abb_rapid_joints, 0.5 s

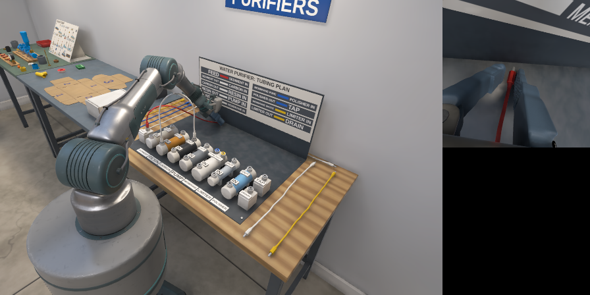R joints -44 69 59 -55 38 -99, 703 467 19, 63 -10 -77, 1 -99 14, 22. Torso joints 187. Base. Camera 14 -581 727, 45 68 -57, 85 -53 4
MoveAbsJ [-43.6,69.4,59.2,-54.8,38.4,-99.3], vmax, fine, tool0;
g_MoveTo 21.9;
Set_torso [186.5];
Set_base [0.0,0.0,0.0];

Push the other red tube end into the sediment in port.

MoveAbsJ [-43.6,70.0,58.9,-55.0,38.3,-99.0], vmax, fine, tool0;
g_MoveTo 0.0;
Set_base [0.1,0.0,0.0];
